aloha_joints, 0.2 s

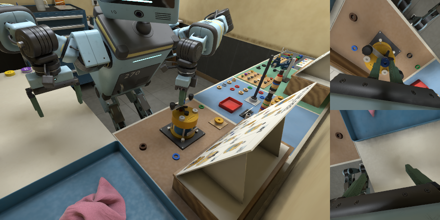R joints 68 128 -22 131 125 -83 20, 295 -439 211, 0 0 -100, 0 -100 0, 110. L joints 154 6 -105 91 -61 80 107, 467 -36 167, 0 0 -100, -48 87 0, 23. Torso joints 287. Base. Camera 862 -513 577, -57 55 -61, 66 75 6
[2.680, 0.100, -1.829, 1.583, -1.064, 1.389, 1.874, 0.21, 1.195, 2.232, -0.379, 2.279, 2.178, -1.447, 0.351, 1.00, 0.287, 0.000, 0.000, 0.000]

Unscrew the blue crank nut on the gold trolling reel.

[2.744, 0.078, -1.907, 1.582, -0.988, 1.327, 2.318, 0.12, 1.196, 2.232, -0.381, 2.279, 2.177, -1.447, 0.350, 1.00, 0.287, 0.000, 0.000, 0.000]
